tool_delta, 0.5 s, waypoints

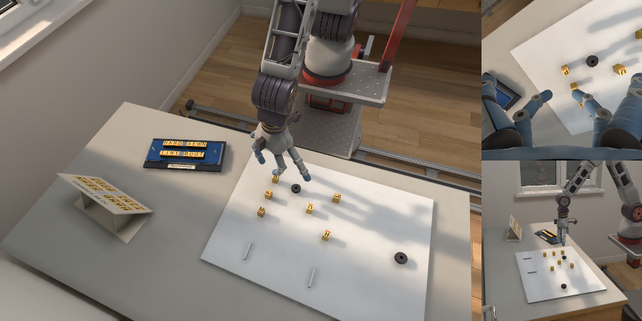R 35 653 451, 0 100 1, 66 1 -75, 126, tips 18 -100 130, 18 103 128, -18 25 147, -18 -24 147. Camera 758, -7 82 57, 100 8 0

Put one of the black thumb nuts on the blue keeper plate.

R518543501500500398500t500500500i500500501m500500500r500500500
